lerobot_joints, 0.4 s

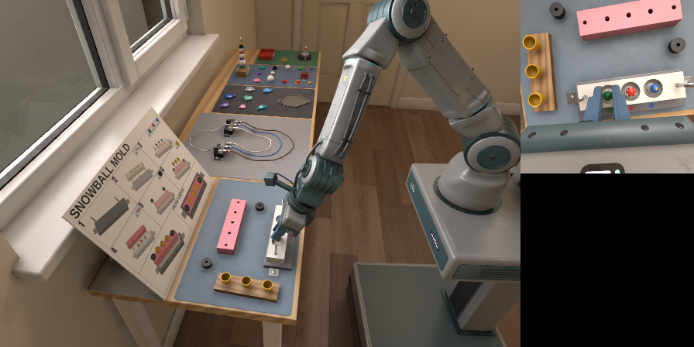R joints 17 41 48 118 -84 40 -80, 564 143 68, 41 -7 -91, -16 -99 0, 13. Torso joints 474. Base. Camera 556 713 740, 6 -76 -64, -100 -6 -3
{"j1.pos": 16.6, "j2.pos": 40.7, "j3.pos": 47.6, "j4.pos": 117.9, "j5.pos": -84.3, "j6.pos": 39.5, "j7.pos": -80.5, "grip.pos": 12, "t1.pos": 473.8, "forward.pos": 0.0, "left.pos": 0.0, "turn_left.pos": 0.0}

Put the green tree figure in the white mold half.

{"j1.pos": 15.3, "j2.pos": 42.6, "j3.pos": 45.7, "j4.pos": 117.9, "j5.pos": -87.6, "j6.pos": 38.9, "j7.pos": -77.6, "grip.pos": 10, "t1.pos": 473.9, "forward.pos": 0.0, "left.pos": 0.0, "turn_left.pos": 0.0}
